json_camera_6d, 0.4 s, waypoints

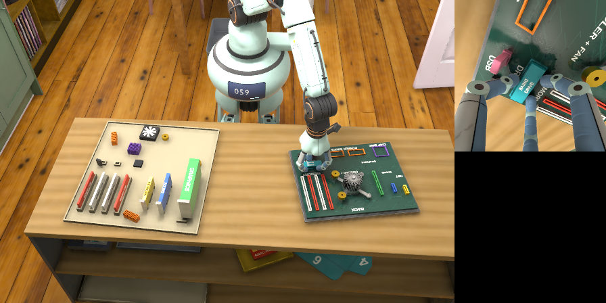R 272 41 1488, 4 66 75, 8 74 -66, 36, tips 0 -28 147, 21 14 146, -21 14 146. Base. Camera 1176, -4 -67 -74
{"arm": {"position": [0.272, 0.041, 1.488], "rotation": [0.996, -0.087, 0.030, 0.085, 0.742, -0.665], "gripper": 0.036, "thumb": [0.000, -0.028, 0.147], "index": [0.021, 0.014, 0.146], "middle": [-0.021, 0.014, 0.146]}, "base": [0.000, 0.000, 0.000]}

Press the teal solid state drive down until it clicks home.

{"arm": {"position": [0.271, 0.033, 1.479], "rotation": [0.996, -0.085, 0.022, 0.078, 0.733, -0.675], "gripper": 0.038, "thumb": [0.000, -0.027, 0.147], "index": [0.023, 0.014, 0.147], "middle": [-0.023, 0.014, 0.147]}, "base": [-0.001, 0.000, 0.000]}
